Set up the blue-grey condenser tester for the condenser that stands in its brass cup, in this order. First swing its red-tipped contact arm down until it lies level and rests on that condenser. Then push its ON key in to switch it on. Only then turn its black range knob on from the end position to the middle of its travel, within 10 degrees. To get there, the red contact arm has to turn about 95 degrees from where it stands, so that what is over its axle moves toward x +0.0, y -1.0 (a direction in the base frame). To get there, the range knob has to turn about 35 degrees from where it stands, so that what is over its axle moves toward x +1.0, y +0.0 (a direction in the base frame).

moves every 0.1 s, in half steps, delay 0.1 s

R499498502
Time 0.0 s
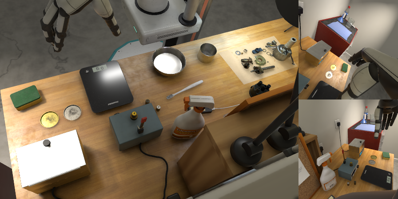C560 R469623366500600500408500462136t521485675i530648677m506649678r482650673l460647646e519567484

Ri499500500m500498500
Ri497500500m500473498r500485502l500497502
Ri494500500m501437479r501441491l502469509
Ri493500499m502422446r502416458l509424494
Rm503444439r503428424l511413455
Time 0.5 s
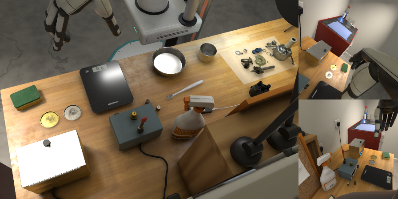C560 R469623366500600500408500462119t521485675i525648677m506601667r483609671l461627653e519567484

Rm502476456r501467433l506445432
Rr501494464l502484451
Rm500498491r501500491l501501481
Ri499501500m500500493r501500497l501501494
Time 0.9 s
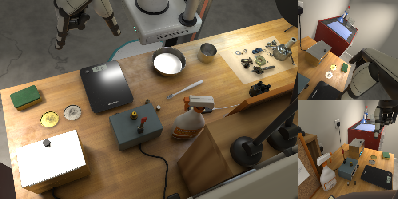C560 R469623366500600500408500462097t521484675i522643678m509562612r485557596l469555590e519567484

R501500502499498502500t500506501i499496500l501501494
R504502501499494504500t500511501i500490500l500501496
R511506499498488508500t500513501i500488500
R513508498494482513500t500513500i500489500
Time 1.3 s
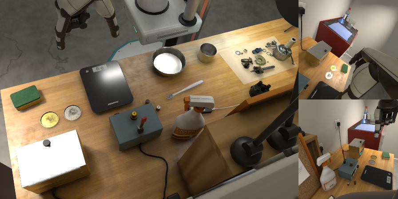C560 R469624365498600499409498459085t522493676i521635678m509562606r486557593l470555585e519567485

R518512497493476517500t500512500i500488500
R521516493493472519500t500513500i500488500
R523518492490470520500t500513500i500489500
R523518494488468519500t500512500i500488500
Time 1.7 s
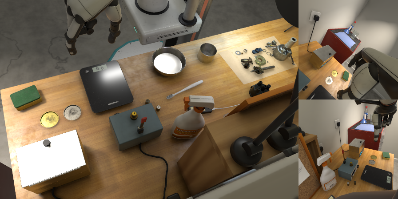C560 R473627363485599493419484443062t522508677i521620678m509562605r486557593l470555585e521566492

R521520493489468518500t500511500i500488500
R521522493487468515500t500510500i500488500
R521522491488466513500t500510500i500488500
R521520493488466511500t500509500i500489500
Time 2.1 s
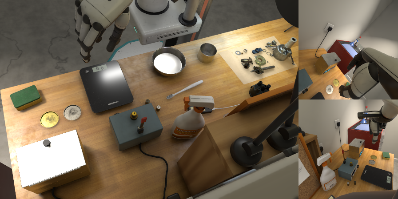C560 R477632360476595481439469427041t522522677i522606678m509562605r486557593l470555585e522566501

R519522493487466509500t500510500i500494500
R519522491488468507500t500510500i500496500
R519522491488468507500t500507499i500490498m500500499r500500499l501500498
R519520491490468505500t499500500i500498500m500500501r500500501l501500500
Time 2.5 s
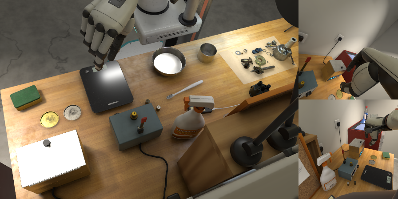C560 R482637357475591467461459417025t522534677i522598678m509562605r486557593l470555585e523566507

R519522493491468502500t500501500i500498500m500500501
R515520490492470500500t501510498i501492498m500500498r500501498l500500498
R513520489492470500500t500502500i499501500m500501500r500501500l500500499
R515522490494470498500l500500501
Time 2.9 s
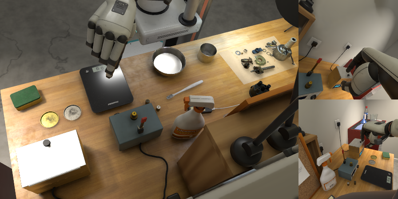C560 R486641354482588456483453413015t522540675i523590677m509562604r486557593l470556584e524566507

R515522490497468497500m500500502r500500502l500500501
R515520490497468497500
R514520487497468495500i500501500
R514520487498466493500
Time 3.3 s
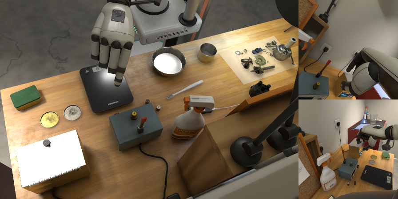C560 R491646351494587451503451413021t521537676i521596678m509562606r486557594l469556585e523566501

R512520487498466493500
R512520487498466493500
R512520487500466492500
R510516488500468494500
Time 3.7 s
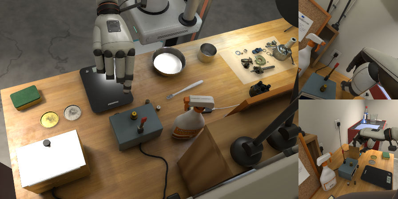C560 R495651348510587451524450416021t521536676i522596678m509562606r486557594l469556584e518566490

R507512491499476496500
R504506495501486496500
R502502499501492498500
hold
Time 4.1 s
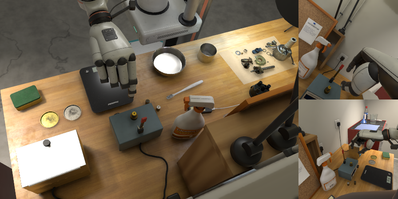C560 R498654346520587455535450421021t521536676i522596678m509562606r486557594l469556584e512568481

hold
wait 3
R501496502
hold
hold
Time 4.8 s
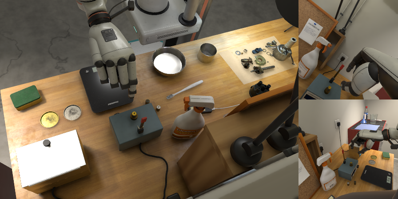C560 R498654346521587455536450421021t521536676i522596678m509562606r486557594l469556584e512568480

R502498501
R507500491496500499500
R515502477491500495500
R526506460485502494500
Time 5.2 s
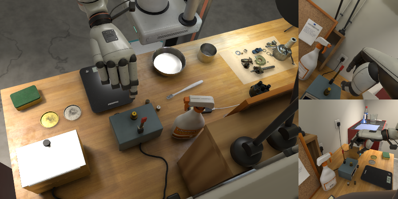C560 R499654344521586453535448422021t521536676i522596678m509562606r486557594l469556584e511568480

R534510447479502492500
R537510444478502490500
R534510447480502490500
R530516454481502493500
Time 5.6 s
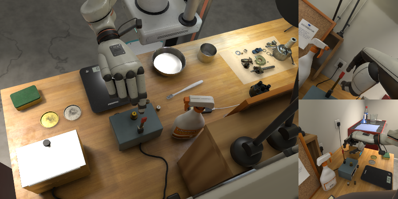C560 R506656332526577442531436429021t521536676i522596678m509562606r486557594l469556584e509571471

R523526465485502494500
R513532483491502495500
R503534497494502498500t500502500i500498500
R501524504t500505500i500495500
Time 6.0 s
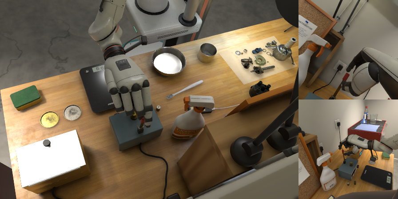C560 R511661325528571436528430434021t521536676i522596678m509562606r486557594l469556584e508574462

R499514504
Rt500504500i500495500
Rt500503500i500495500
R501498502t500503500i500495500
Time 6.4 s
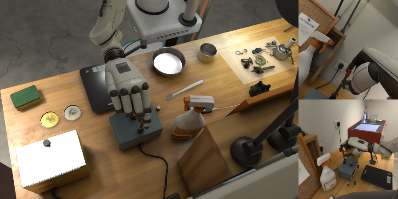C560 R510665325528570435528429435013t522542676i522591678m509562606r486557594l469556584e507576460

Rt500503500i500495500
Rt500504500i499500500
Rt500499500i500498499
Rt500503499i501494498m500500499r500500499
Rt501507498i502489497m500499495r500500496l501501496
Rt501511497i502488497
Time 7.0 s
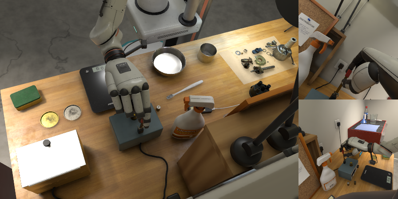C560 R511665325528571435528429435010t521544676i522587678m509562606r486557594l469556584e507576460

Rm500500495r500500496
Rt501511497i502489497m500500495r500500496l501501497
R498500506496500499500t501516496i502484495r500500496l501501497
R497500510492500498500t501516495i502483494m500500496r500501496l501501497
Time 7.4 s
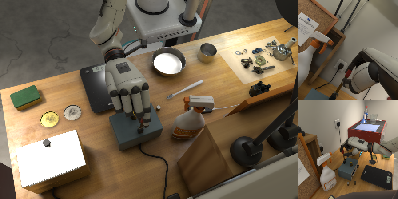C560 R510664325528571435528430435005t522547676i523585677m509562600r486557589l470557580e507576460

R496504513489500495500t501516495i502482494m500500496r500501496l500501497
R496506515487498494500m500500496r500501496l500501497
R496506515489498495500m500500496r499501496l500501497
R495506517t501511497i502488496
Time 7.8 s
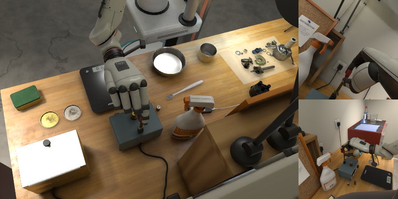C560 R510664327530566431526425439002t522549675i523583677m509562594r486558584l470558576e506576459

R495504517t500503499i500498499m500500501r500500501l500500501
R494502519t500499500i499504501r501499503
R491502523t500498500i499506501
R488504526498502499500t500497500i499506501m500500501r500500501
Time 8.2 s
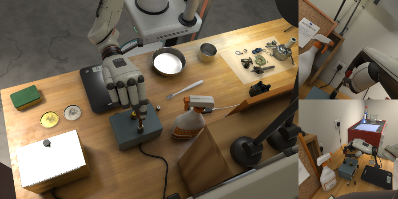C560 R508665331531565430525424440000t521550675i523580676m509562594r486558584l469559575e505576460

R488508528499504498500t500496500i499505500
R487514530502508492500t500493501i499508501m500500502r500500501l500499502
R484520527506516487500t500489501i499509501m500499504r500499503l501497504
R485522525509522484500t500489501i499508501m500498505r500499506l501498505
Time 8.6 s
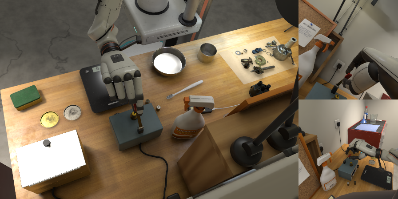C560 R506668336530564429521423440009t521544675i522587677m510562595r486558585l469558576e504575462

R485526523509526482500t501491501i500505501m499498505r499500506l501499505
R486528519508528479500t501494501m499500503r499501505l500500502
R487530515508528479500t501498500i500502500m500500503r500500503l500500503
R488528511510528480500t500503500m500501503r500500502
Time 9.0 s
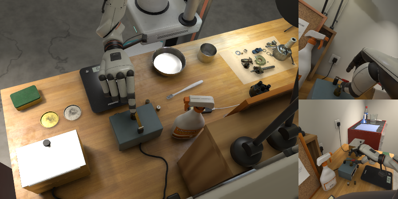C560 R502673341526564428498426433025t522532677i522595678m509560601r486557591l470556582e506574463

R491524510510528480500t500504500
R491520508510528480500t500504500m500501502
R492516506510528480500m500501502
R493510504509528482500
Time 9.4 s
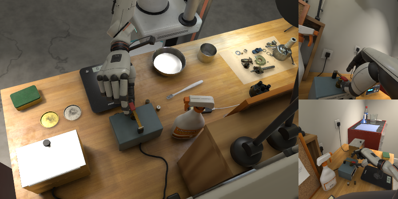C560 R499679342521566428472433431023t522534677i522597678m509561604r486557593l470556584e509574463

R491506508509530482500l500499501
R490504514510528480500t500501500
R490504522510528480500
R487502530510528480500
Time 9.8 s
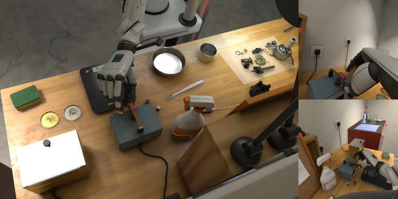C560 R497682344516568429448444435023t522535677i522597678m509561605r486557593l469555585e513572466

R488506536510530480500
R487510538510530480500t499500500
R496516536510528480500
R503522534509528482500
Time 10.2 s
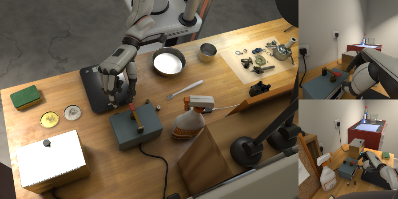C560 R494684351512571430427459445022t522536677i522597678m509561605r486557593l469555585e517569473

R511528528509528482500
R516534525510528480500
R519536522510528478500
R520534518510528480500
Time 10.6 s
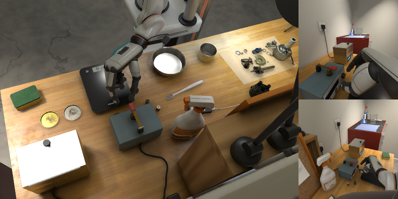C560 R495690358509574433412475460022t521536677i522597678m509561605r486557593l469555585e520569475

R522534517510526480500
R520532516509524482500
R515524515508520486500
R511516512507516490500
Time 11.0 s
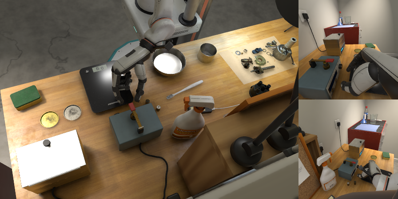C560 R500698361508577436403491478022t521536677i522597678m509561605r486557593l469555585e523570472

R505508505504508493500
hold
hold
hold
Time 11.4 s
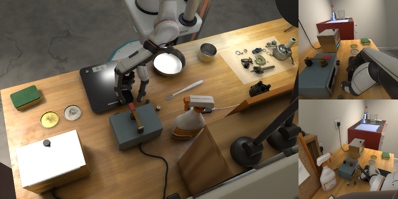C560 R501700363507578438401498485022t521536677i522597678m509561605r486557593l469555585e524570471

R501500496
R505502489
R509504484
R509504482499498502500
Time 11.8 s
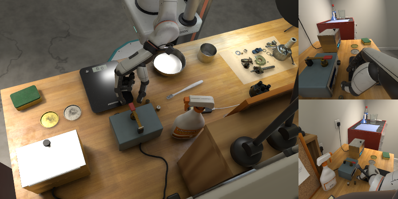C560 R502701362507578438401498485022t521536677i522597678m509561605r486557593l469555585e524570470

R507506481
R507504483
R506502485
R506502487
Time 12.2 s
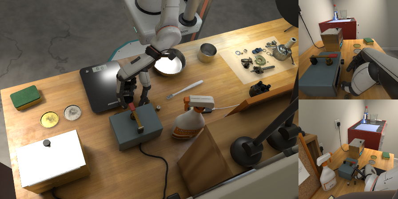C560 R504702357507578438401497484022t521536677i522597678m509561605r486557593l469555585e525572466

R505500489
R502500494
R501500498t501500500
R500498500t502500500
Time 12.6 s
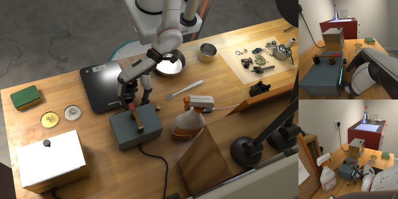C560 R505703355507578438401497484021t520537676i522597678m509561605r486557593l469555585e525573464

R498496508
R494494515
R489492524
R487490532
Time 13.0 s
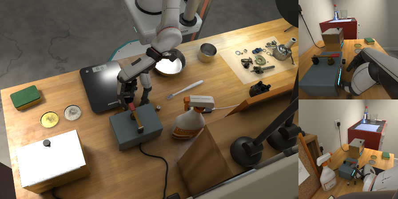C560 R504702357507578438401497484021t522537676i522597678m509561605r486557593l469555585e525572465

R487492530
R492494521
hold
R499498504
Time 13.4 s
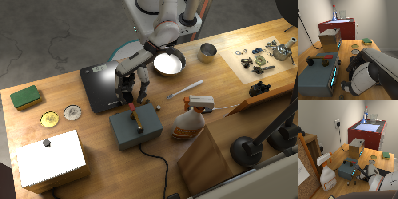C560 R502701362507578438401497484021t522537676i522597678m509561605r486557593l469555585e524570470

hold
hold
R494498498499498502500
R487498496496494507500
R479498492494490515500
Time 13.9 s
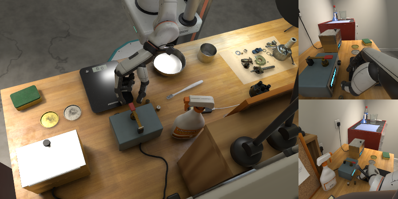C560 R501701361507578438402495483021t522537676i522597678m509561605r486557593l469555585e524570470

R474498488490486520500
R469498485489484524500
R467498484488484526500
R467500484487486525500
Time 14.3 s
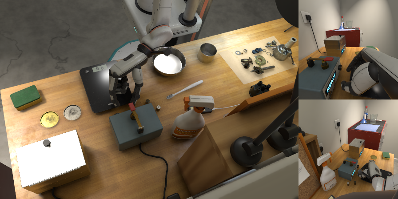C560 R495700358502575433406479473021t522537676i522597678m509561605r486557593l469555585e522572465

R469500485487484525500
R473500480487484523500
R479500473490488520500
R491502473492492512500
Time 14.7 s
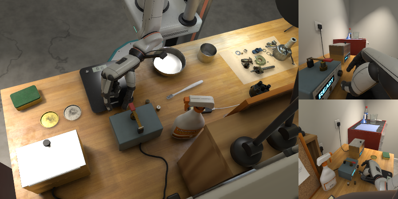C560 R488700353498569427415460465021t522537676i522597678m509561605r486557593l469555585e519577455

R503502474496496507500
R506500479
R506500485t500502500i500498500
R505498491t500504500i500496500
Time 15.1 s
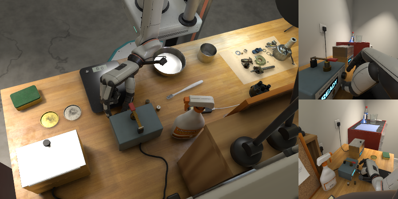C560 R489701347496567426419455464021t522537676i522597678m509561605r486557593l469555585e518580449

R504498495
Rt500504500i500496500
Rt500504500i500495500
Rt500504500
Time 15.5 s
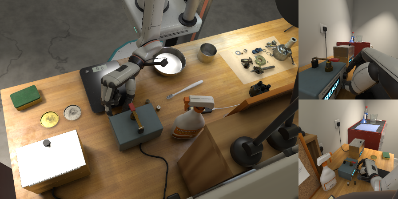C560 R489701346496567426418455464015t521541676i522593678m509561605r486557593l469555585e518581449

Rt500504500i500495500
Rt500504500i500495500
Rt500504500i500495500
Rt501500500i500498500
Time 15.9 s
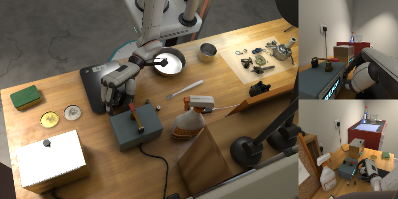C560 R489701346496567426418455464009t521545677i522589679m509561605r486557593l469555585e518581449

Rt501510497i502488496m500500498r500500498l501501498
Rt502521493i503478492m500500495r500500496l501501496
R499500502t503529489i505471488r500500496
Rt503528490i505472489m500500495r500500496l501501496
R499498502501500496500t503528490i505471489m500500495r500500496l501501496
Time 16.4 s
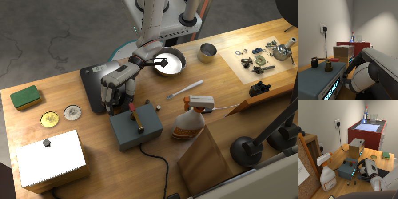C560 R489701346496567426418455464006t522547676i522587678m509562601r486557590l470556581e518581449

R498498501503500490500r500501496
R496496501507500483500m500500496r500501496l500501497
R496496501509500476500m500500496r500501496l500501497
R494498500512500472500
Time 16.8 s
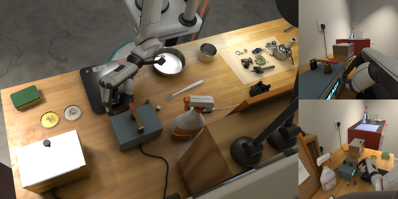C560 R489701346503569428414464462006t521546676i522586678m509562596r486558585l470557577e517579451

R494498500513500470500m500500496r499501496l500501497
R494498500515500469500
R494498498515500471500m500501497r499501497l500501498
R494498498513500470500m500502498r500502498
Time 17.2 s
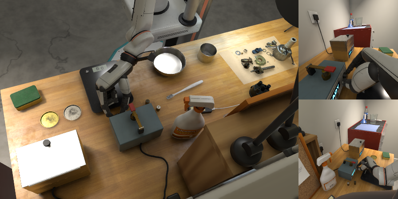C560 R489700346519574435409488460007t521546676i522586678m510562591r486559581l469559573e515575459

R494498498513500470500
R494500498512500472500
R496500499512500474500
R496500499508500479500
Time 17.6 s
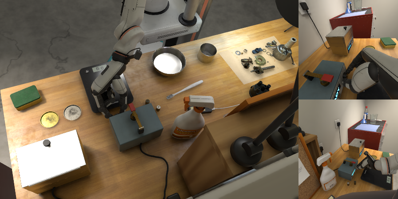C560 R488700346535574442409512460007t521546676i522586678m510564590r486560579l469559573e512573463

R498500501506500487500
hold
hold
hold
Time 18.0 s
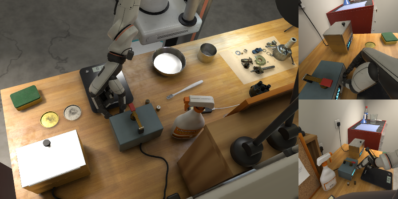C560 R488700346541573445410520461007t521546676i522586678m510564590r486560579l469559573e511573464

Rt502515496i503486496
Rt499500500i500499500
Rt500499500i500501500
Rt500499500i499501500
Rt500499500i500502500
Rt500498500i500502500
Rt500497499i500503499
Ri499502499
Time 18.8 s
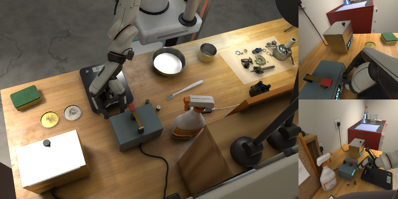C560 R488701346540573445410520461013t521543677i522590678m510564590r486560579l469559573e511573464

Rt500498500i499501500m500500501r500500501l500500501
Rm499501505r500496504l500500504
R496496505t501495501i500505501m499498509r500497509l500499505
R495494511m499499506r500499506l501497507
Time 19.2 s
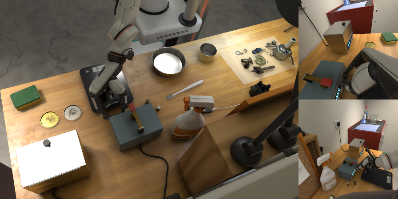C560 R488701346540573445410520461016t521541676i521592678m509564592r486558582l469559575e511573464

R491492524498500499500m500498509r500500504l501498504
R485486539498502501500m500499507r500500503
R481474551496504501500m500500507l500500502
R480456555493506502500m500500503r500500503l500500502
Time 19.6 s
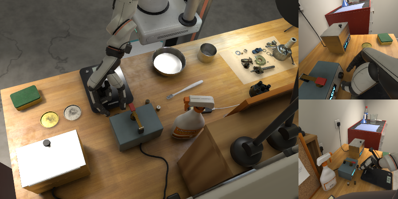C560 R485698352539572443410519462021t521537677i522597679m509561603r486557589l469557580e511572468

R482444555493508504500m500501502r500500503l500500502
R483434553491508504500m500500501r500500503l501500502
R486432548491508502500r500500503
R487432544491508502500
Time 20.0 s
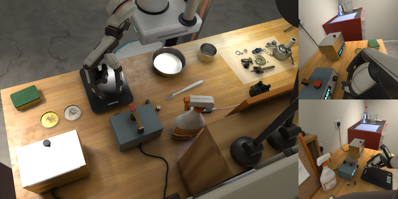C560 R481686363534569436407515466022t521536677i522597679m509562605r486557592l469557583e516567484

R491440539493506502500l500499501
R494460527495504503500
R496478515
R498490506
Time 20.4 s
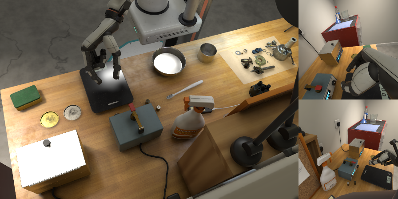C560 R479675370530566432405512470022t521536677i522597679m509562605r486557594l469556584e522566499

hold
hold
hold
hold
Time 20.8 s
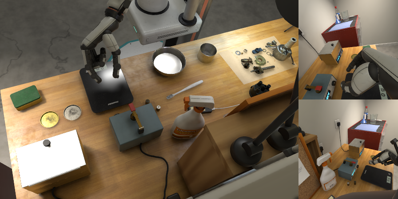C560 R479674370530566432406512469022t521536677i522597679m509562605r486557594l469556584e522566500

hold
hold
hold
hold
